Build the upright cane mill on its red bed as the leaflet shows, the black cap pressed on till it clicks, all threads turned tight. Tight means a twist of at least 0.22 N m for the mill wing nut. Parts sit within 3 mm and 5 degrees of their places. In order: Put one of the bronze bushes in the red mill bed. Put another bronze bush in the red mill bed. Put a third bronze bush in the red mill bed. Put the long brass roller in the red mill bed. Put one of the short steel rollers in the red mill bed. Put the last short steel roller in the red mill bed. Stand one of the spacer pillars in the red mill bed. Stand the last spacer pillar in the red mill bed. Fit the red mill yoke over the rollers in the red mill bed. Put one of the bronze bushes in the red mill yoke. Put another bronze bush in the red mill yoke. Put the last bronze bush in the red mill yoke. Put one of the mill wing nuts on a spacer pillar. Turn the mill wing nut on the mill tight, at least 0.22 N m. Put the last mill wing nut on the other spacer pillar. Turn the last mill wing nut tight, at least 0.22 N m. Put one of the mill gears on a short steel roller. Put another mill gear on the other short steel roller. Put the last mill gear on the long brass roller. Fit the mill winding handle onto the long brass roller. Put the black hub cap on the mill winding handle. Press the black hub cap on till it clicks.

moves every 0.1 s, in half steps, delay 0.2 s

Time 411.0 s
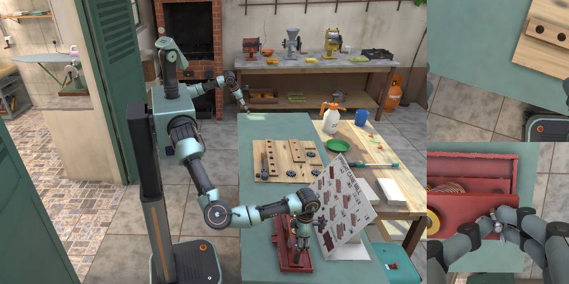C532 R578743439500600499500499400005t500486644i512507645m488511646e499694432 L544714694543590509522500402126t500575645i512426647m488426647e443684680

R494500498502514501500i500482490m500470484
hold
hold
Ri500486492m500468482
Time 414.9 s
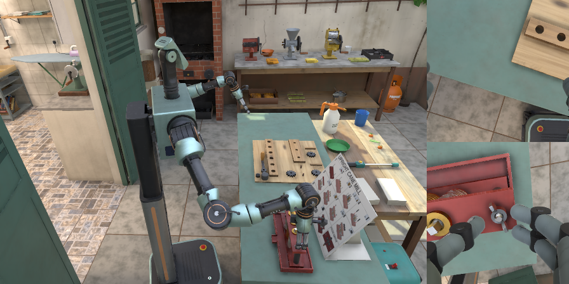C532 R577735440503600497492498400026t500478646i512521647m488521647e498690429 L544714694543590509521500402126t500575645i512426647m488426647e443684680

R484474551480412490500
R484484556476412492500
R484490551475418494500
R487494544479434496500
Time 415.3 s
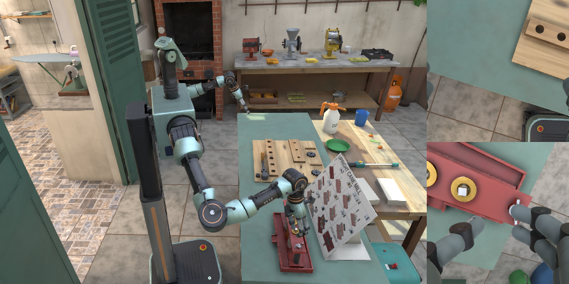C532 R575729449515598488553481417026t500478646i512521647m488521647e494689426 L544714694543590509521500402126t500575645i512426647m488426647e443684680

R490496531484452499500
R492500516491476499500
hold
hold
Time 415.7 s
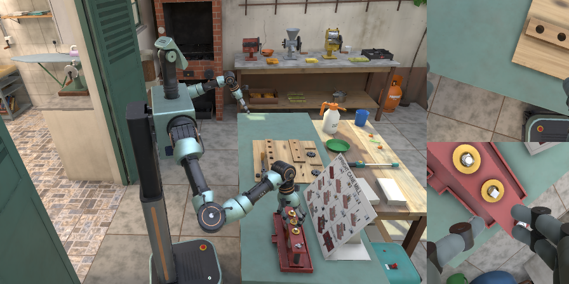C532 R573729456522596483578472444026t500478646i512521647m488521647e493694429 L544714694543590509522500402126t500575645i512426647m488426647e443684680

R499498497502500501500
hold
hold
hold
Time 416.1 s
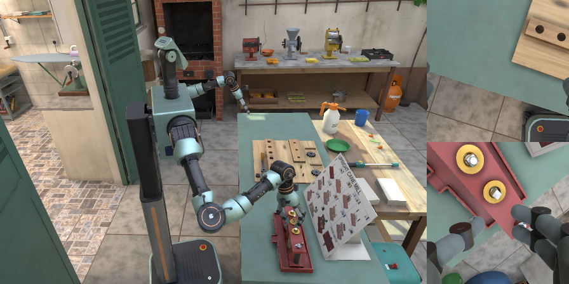C532 R573729456522596483578472444026t500478646i512521647m488521647e493694429 L544714694543590509521500402126t500575645i512426647m488426647e443684680

hold
R497498498
hold
R497500498
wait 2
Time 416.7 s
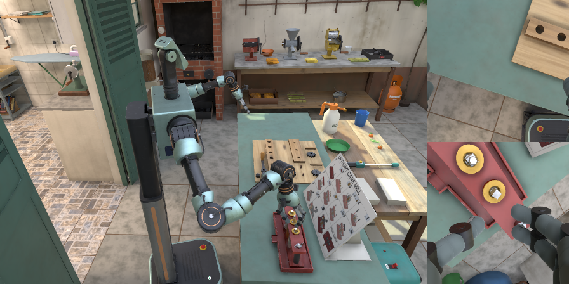C532 R573729456522596483578472444026t500478646i512521647m488521647e493694429 L544714694543590509521500402126t500575645i512426647m488426647e443684680

hold
B501503503
B502510513
B504521526
B506531539
